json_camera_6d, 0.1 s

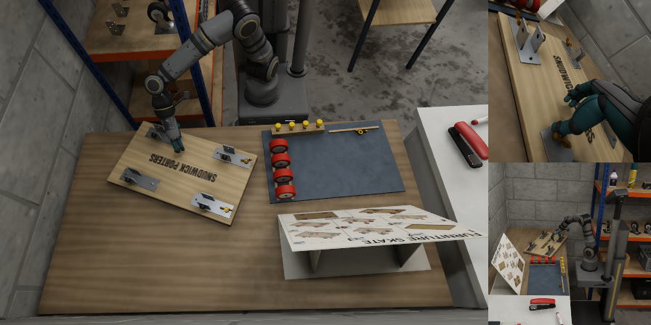R -224 -68 976, 5 44 90, 19 88 -44, 41, tips 14 9 105, 20 63 105, 5 63 105. Base. Camera 890, -5 -44 -90
{"arm": {"position": [-0.224, -0.068, 0.976], "rotation": [0.980, -0.194, 0.040, 0.191, 0.877, -0.441], "gripper": 0.041, "thumb": [0.014, 0.009, 0.105], "index": [0.020, 0.063, 0.105], "middle": [0.005, 0.063, 0.105]}, "base": [0.000, 0.000, 0.000]}

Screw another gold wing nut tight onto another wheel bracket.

{"arm": {"position": [-0.235, -0.055, 0.970], "rotation": [0.983, -0.178, 0.033, 0.174, 0.880, -0.442], "gripper": 0.023, "thumb": [0.016, 0.017, 0.104], "index": [0.020, 0.063, 0.105], "middle": [0.005, 0.064, 0.105]}, "base": [0.000, 0.000, 0.000]}
